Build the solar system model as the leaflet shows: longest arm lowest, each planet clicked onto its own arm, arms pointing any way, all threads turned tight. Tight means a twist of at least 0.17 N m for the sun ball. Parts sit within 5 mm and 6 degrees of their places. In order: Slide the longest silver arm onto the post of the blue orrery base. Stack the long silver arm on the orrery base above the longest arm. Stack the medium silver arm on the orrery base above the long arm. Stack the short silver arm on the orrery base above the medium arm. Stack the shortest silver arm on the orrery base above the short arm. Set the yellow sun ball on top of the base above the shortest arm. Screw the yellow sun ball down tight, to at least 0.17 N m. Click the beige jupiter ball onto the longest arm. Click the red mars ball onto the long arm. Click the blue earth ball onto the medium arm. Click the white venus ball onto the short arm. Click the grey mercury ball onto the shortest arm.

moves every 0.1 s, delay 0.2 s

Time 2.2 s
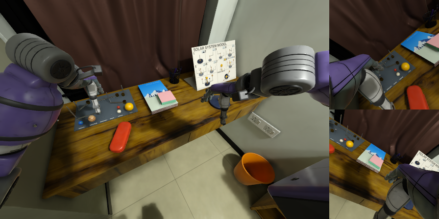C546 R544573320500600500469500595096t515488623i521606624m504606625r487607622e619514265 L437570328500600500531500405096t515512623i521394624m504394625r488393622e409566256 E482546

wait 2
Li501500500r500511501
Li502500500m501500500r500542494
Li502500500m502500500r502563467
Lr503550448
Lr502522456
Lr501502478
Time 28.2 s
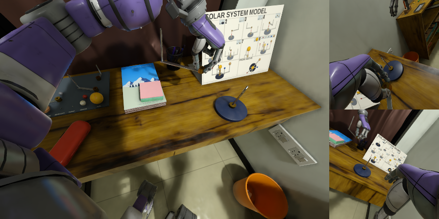C555 R608552249498597526491474596096t515488623i521606624m504606625r487607622e593525144 L534556331500600499402500520012t515469624i525442625m505442624r490457556e441526324 E530555

L556500487501507499500e555496496
L555500487500506499500e556495492
L548504488500506500500
L533510492500504500500
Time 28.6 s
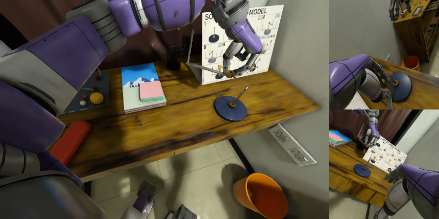C555 R608553249498597526491474596096t515488623i521606624m504606625r487607622e593525144 L557556326500600500404500529012t515469624i525442625m505442624r490457556e464525324 E530555

L519511496501502499500
L507507499i496515494
hold
L499499500500500500500
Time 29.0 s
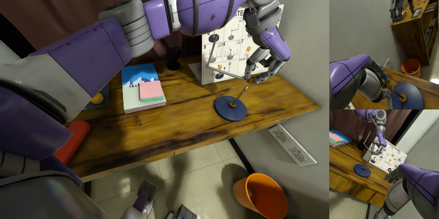C555 R608552249498597526491474596096t515488623i521606624m504606625r487607622e593525144 L572559322500600500406500535012t515469624i525442625m505442624r490457556e480525321 E530555

hold
hold
hold
L501506500501500502500
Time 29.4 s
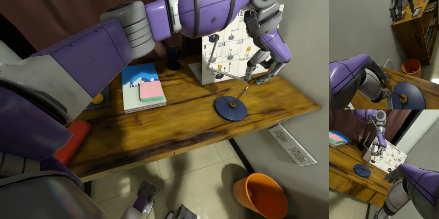C555 R608552249498597526491474596096t515488623i521606624m504606625r487607622e593525144 L572559322500600500406500535013t515469624i523441625m505442624r490457556e480526321 E530555

L502511501502500503500
L502514500
L500513500
L500516500500500501500
L500521500
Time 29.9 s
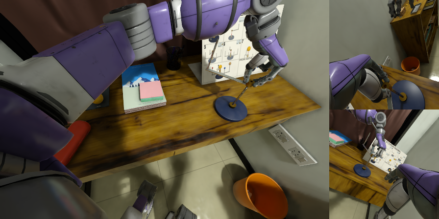C555 R608552249498597526491474596096t515488623i521606624m504606625r487607622e593525144 L573563322498600502406497535013t515469624i523441625m505442624r490457556e481527320 E530555

L501528499501500501500t503474490m501509496
L500534500501500501500e499514499
L500537500e500515498
L500535500500500501500e501516497
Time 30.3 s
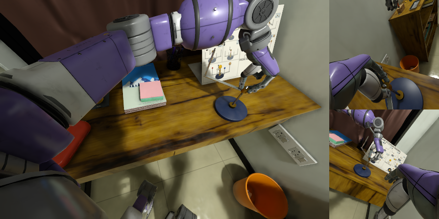C555 R608552249498597526491474596096t515488623i521606624m504606625r487607622e593525144 L573571322496600502406496535013t515469624i523441625m505442624r490457556e481531320 E530555

L500531500501500501500e502514497
L500525500
L500513500
L500504500500500501500
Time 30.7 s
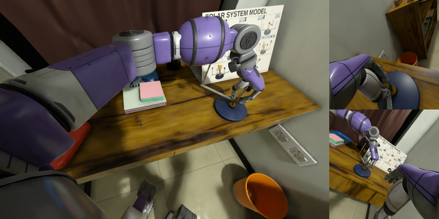C555 R608552249498597526491474596096t515488623i521606624m504606625r487607622e593525144 L573586322495600502407495535013t514469624i523441625m507441625r490457556e481538319 E530555

hold
hold
L500500500500500500500t503480493i498512495m499508496
Lt501493498i499504499m500503499
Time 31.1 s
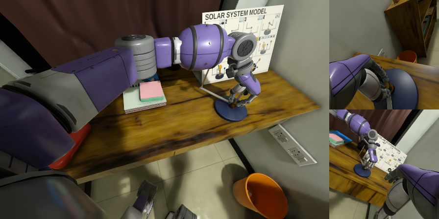C555 R608553249498597526491474596096t515488623i521606624m504606625r487607622e593525144 L573590322494600503407494535013t514469624i523441625m507441625r490457556e482539318 E530555

Lt500501500i500499500m500499500
Lt500501500i500499500m500498500
Lt500501500i500498500m500498500
Lt500501500i500498500m500498500
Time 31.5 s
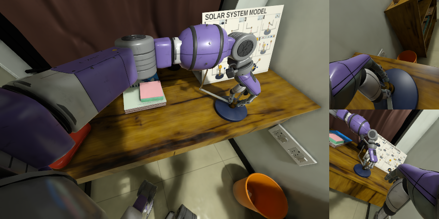C555 R608553249498597526491474596096t515488623i521606624m504606625r487607622e593525144 L573590322495600503407494535015t514471624i523441626m507441625r490457556e482540318 E530555

Lt500505500i500493500m500493500r500501501
Lt501508500i500490500m500490500r500502505
Lt501505500i500492500m500492500r500503507
Lt501501500r500502506
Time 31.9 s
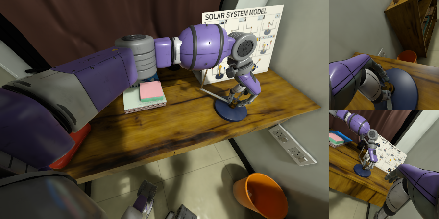C555 R608553249498597526491474596096t515488623i521606624m504606625r487607622e593525144 L573590322494600503407494535021t514474624i523437626m506437625r490457556e482539318 E530555

Lr500501505
Lr500500503
L500498501
L500491501
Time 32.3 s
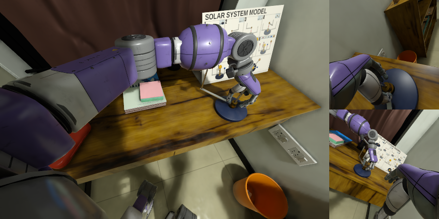C555 R608553249498597526491474596096t515488623i521606624m504606625r487607622e593525144 L573590322494600503407494535034t515478624i523429626m507429625r490460564e482539318 E530555

L500480500
L500466500
L500453500
L497447500500499500500e498471504
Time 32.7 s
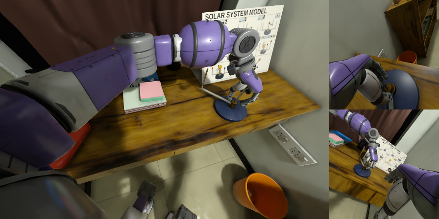C555 R608553249498597526491474596096t515488623i521606624m504606625r487607622e593525144 L573586322494600503407494535033t515478624i523429626m507429625r490460566e482538319 E530555

L491448500500498500500e492471505
L473460501500496500500e473480510
L456477503499494500500e454491513
L445490504499493500500e442498512
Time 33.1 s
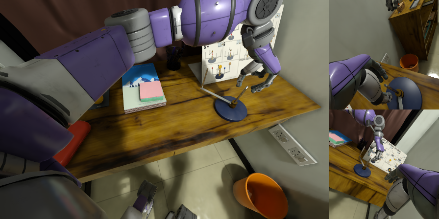C555 R608552249498597526491474596096t515488623i521606624m504606625r487607622e593525144 L571565322495600503406494534033t515478624i523429626m507429625r490460566e480527320 E530555

L442497504499493500500e441501508
L442500503499492500500e439503503
L442501503499492500500e439503498
L441500503500492500500
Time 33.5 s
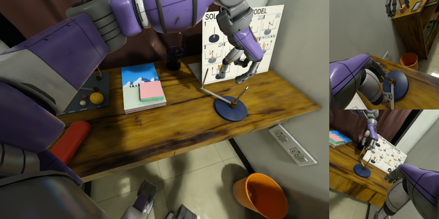C555 R608552249498597526491474596096t515488623i521606624m504606625r487607622e593525144 L551558323495600502403495525033t515478624i523429626m507429625r490460566e459525325 E530555

L442501504499493500500
L442501504499493500500
L442502503499493500500
L441501503500492500500
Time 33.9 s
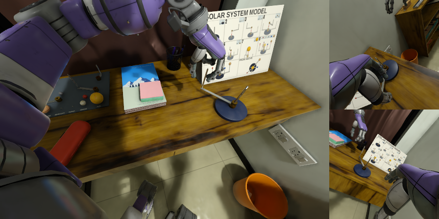C555 R608552249498597526491474596096t515488623i521606624m504606625r487607622e593525144 L527558325496600502401496514033t515478624i523429626m507429625r490460566e434526322 E530555

L442500503500492500500
L443500504499493500500
L442500504499493500500
L443500503500492500500
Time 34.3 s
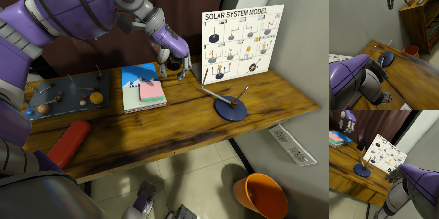C555 R608552249498597526491474596096t515488623i521606624m504606625r487607622e593525144 L503559326497600501400497503033t515478624i523429626m507429625r490460566e411526312 E530555

L442500503500492500500
L442500504499492500500
L442500504499493500500e470492454
L443500504500493500500e476495455
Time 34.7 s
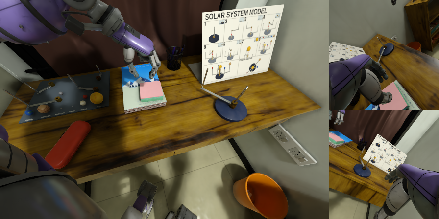C555 R608552249498597526491474596096t515488623i521606624m504606625r487607622e593525144 L479559327497600501400498492033t515478624i523429626m507429625r490460566e392523294 E530555

L442500503500492500500
L443500503500492500500
L442501503500492500500
L444501503500493500500
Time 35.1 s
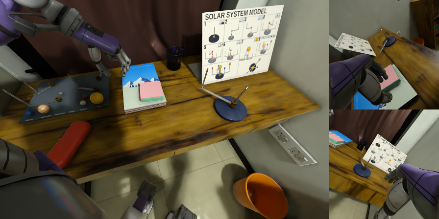C555 R608552249498597526491474596096t515488623i521606624m504606625r487607622e593525144 L455559328498600500402498481033t515478624i523429626m507429625r490460566e381521274 E530555

L443500504499492500500e494501472
L442500504499492500500e496503477
L442501504500492501500e497502479
L443503503500493501500e498502483
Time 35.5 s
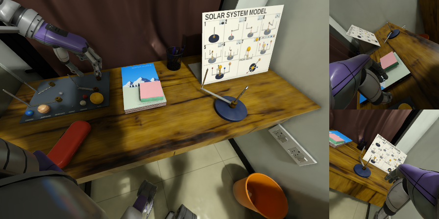C555 R608553249498597526491474596096t515488623i521606624m504606625r487607622e593525144 L431559329499600500405499470033t515478624i523429626m507429625r490460566e377519259 E530555

L444505503500493500500
L443508504500492500500
L445512504500492500500
L446519503500493500500
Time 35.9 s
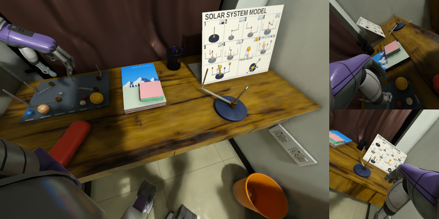C555 R608552249498597526491474596096t515488623i521606624m504606625r487607622e593525144 L407560331500600500408500460033t515478624i523429626m507429625r490460566e376520252 E530555

L450526502500493501500
L461536502500494501500
L472544502500495501500
L486541502
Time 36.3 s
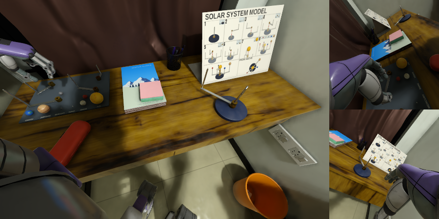C555 R608552249498597526491474596096t515488623i521606624m504606625r487607622e593525144 L385567332501600500413500450033t515478624i523429626m507429625r490460566e376522252 E530555

L495532501501499501500
L499519500
hold
hold
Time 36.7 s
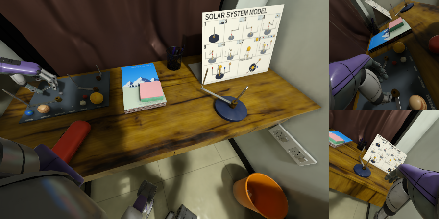C555 R608552249498597526491474596096t515488623i521606624m504606625r487607622e593525144 L377584332500600500415500447033t515478624i523429626m507429625r490460566e376525254 E530555

hold
hold
L501507501
L501514501
L500521501
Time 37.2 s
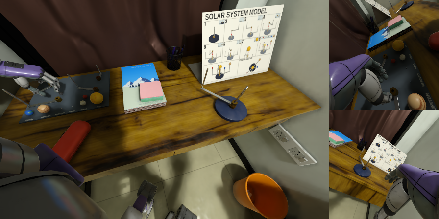C555 R608552249498597526491474596096t515488623i521606624m504606625r487607622e593525144 L377585332500600500416500446033t515478624i523429626m507429625r490460566e376526254 E530555

L500523500
L500519500
L500513500
L500507500
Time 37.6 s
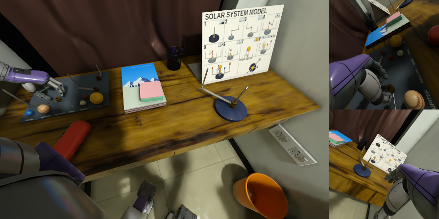C555 R608552249498597526491474596096t515488623i521606624m504606625r487607622e593525144 L377593332500600500416500446033t515478624i523429626m507429625r490460566e376528255 E530555

hold
hold
Lt500495500i500506500m500505500
hold
Li500506500m500505500
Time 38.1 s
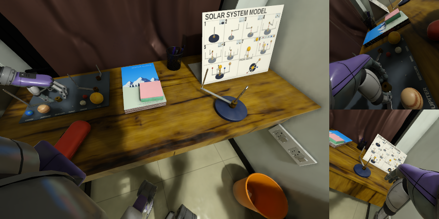C555 R608552249498597526491474596096t515488623i521606624m504606625r487607622e593525144 L377596332500600500416500446033t515478624i523429626m507429625r490460566e377529256 E530555

Lt500496500i500506500m500505500
Lt500496500i500506500m500505500
Lt500496500i500506500m500505500
Lt500496500i500501499m500505500
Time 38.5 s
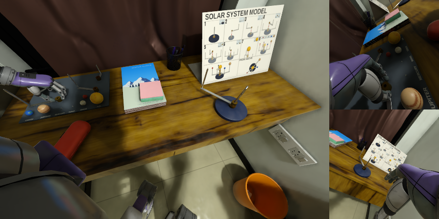C555 R608552249498597526491474596096t515488623i521606624m504606625r487607622e593525144 L377596332500600500416500446022t515473624i523436626m506435625r490460566e377529256 E530555

Lt500501500m500505500
Lt501493499i499505499m500502499
Lt502482494i499511497m499506496r500500498
Lt502478493i498512497m499507496r500500497
